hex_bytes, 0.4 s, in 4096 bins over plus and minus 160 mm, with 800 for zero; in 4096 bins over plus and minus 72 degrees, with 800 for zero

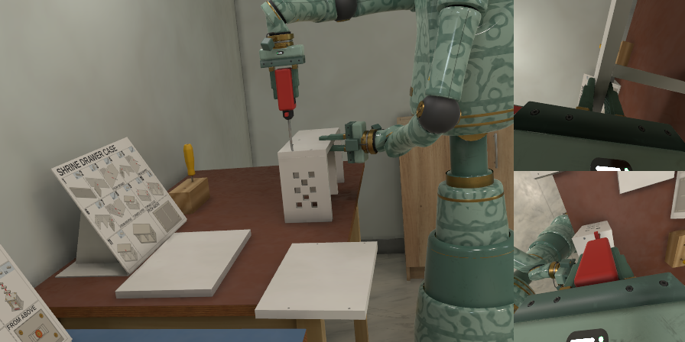R 61 142 1608, 0 100 1, -98 0 22, 42. L 161 305 1734, -90 0 44, 0 100 2, 17. Base. Camera 1297, -2 21 98, 99 11 0

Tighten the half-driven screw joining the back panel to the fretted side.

7FE8056A8800800800B5E7FC7F780F800800800FFF800800800
